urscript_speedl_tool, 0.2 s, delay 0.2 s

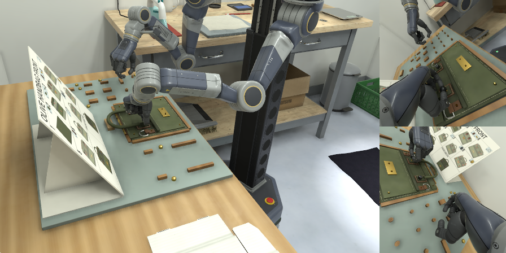R -218 568 1196, 0 100 0, -51 0 -86, 11, tips 17 28 106, 18 66 108, 6 43 74, -10 40 66, -22 39 59. L -128 604 942, 0 100 1, 41 1 -91, 5, tips 18 -33 106, 19 -60 108, 7 -45 63, -10 -43 56, -22 -42 51. Base. Camera 640, 2 55 84, 100 -4 0

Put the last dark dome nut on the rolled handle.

speedl(in_tool([0.000, 0.000, 0.000, 0.00, 0.00, 0.00]), a=5) # right
rq_move(225) # right
set_thumb([0.000, 0.000, 0.000]) # right
set_index([0.000, 0.000, 0.000]) # right
set_middle([0.000, 0.000, 0.000]) # right
set_ring([0.000, 0.000, 0.000]) # right
set_little([0.000, 0.000, 0.000]) # right
speedl(in_tool([0.001, -0.001, 0.022, 0.00, 0.00, 0.00]), a=5) # left
rq_move(255) # left
set_thumb([0.000, 0.000, 0.000]) # left
set_index([0.000, 0.000, 0.000]) # left
set_middle([0.000, 0.000, 0.000]) # left
set_ring([0.000, 0.000, 0.000]) # left
set_little([0.000, 0.000, 0.000]) # left
set_base([0.000, 0.000, 0.00])
